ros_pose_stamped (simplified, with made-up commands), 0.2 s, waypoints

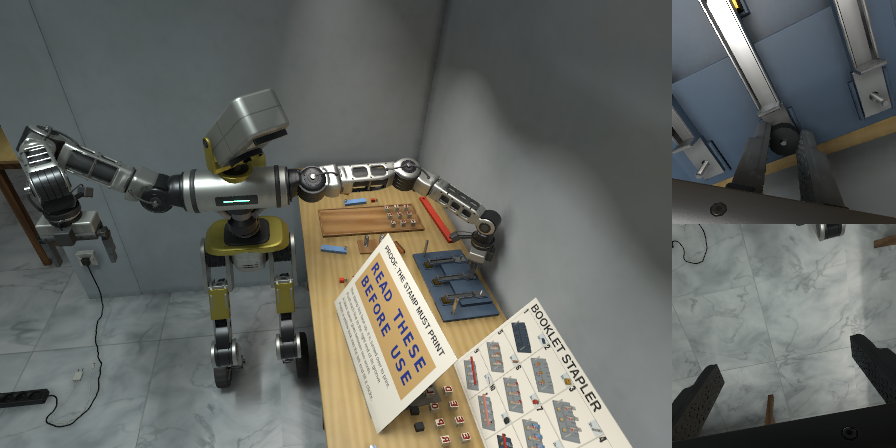R 317 -340 324, 0 0 -100, 0 100 0, 110. L 221 733 52, 0 0 -100, -81 59 0, 23. Base. Camera 1097 106 1009, -77 14 -63, 16 99 4
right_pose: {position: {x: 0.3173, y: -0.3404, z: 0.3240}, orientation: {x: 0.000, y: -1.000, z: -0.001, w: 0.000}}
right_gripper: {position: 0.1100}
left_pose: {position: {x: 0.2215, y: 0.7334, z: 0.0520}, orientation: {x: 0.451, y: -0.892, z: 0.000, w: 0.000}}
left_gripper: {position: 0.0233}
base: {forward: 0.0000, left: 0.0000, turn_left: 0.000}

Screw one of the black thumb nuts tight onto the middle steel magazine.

right_pose: {position: {x: 0.3173, y: -0.3402, z: 0.3241}, orientation: {x: 0.000, y: -1.000, z: 0.000, w: 0.000}}
left_pose: {position: {x: 0.2215, y: 0.7334, z: 0.0511}, orientation: {x: 0.448, y: -0.894, z: 0.000, w: 0.000}}
left_gripper: {position: 0.0383}
